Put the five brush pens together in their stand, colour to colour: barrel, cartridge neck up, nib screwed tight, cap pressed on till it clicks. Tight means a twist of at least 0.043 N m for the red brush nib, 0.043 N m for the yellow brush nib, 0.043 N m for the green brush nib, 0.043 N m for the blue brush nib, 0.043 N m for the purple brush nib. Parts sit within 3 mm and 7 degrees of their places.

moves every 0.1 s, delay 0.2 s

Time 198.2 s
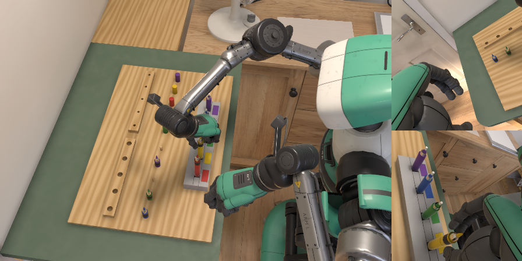C553 R506755430500600500570500571025t515527625i523567626m507567625r490540566l479539560e548695466 L522715361500600500600500500042t515482624i523425625m506425625r490460566l479461559e568711290

R501499500500446500500
R501500500500446501500
R501501500500446500500
R500500500501451500500e514490531
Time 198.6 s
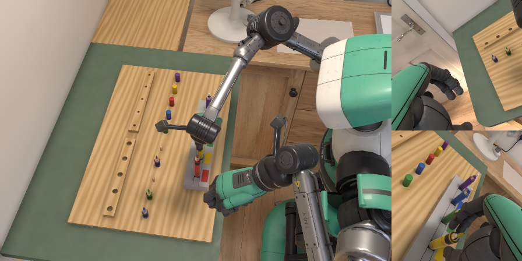C553 R506755430500600500501500600025t515527625i523567626m507567625r490540566l479539560e551688472 L522715361500600500600500500042t515482624i523425625m506425625r490460566l479461559e568711290

R500499501501470500500
R501499500500489500500
hold
hold
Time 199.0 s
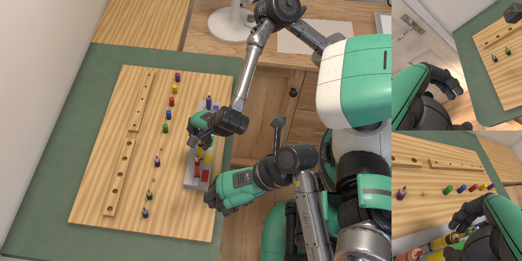C553 R506756430500600501441499581025t515527625i523567626m507567625r490540566l479539560e556684483 L522715361500600500600500500042t515482624i523425625m506425625r490460566l479461559e568711290

R499500501500499500500t500504500i500496500m500497500
R499500501500497500500t500506500i500495500m500496500
R500500501500497500500i500494500m500496500
R500499500t500505500i500494500m500495500
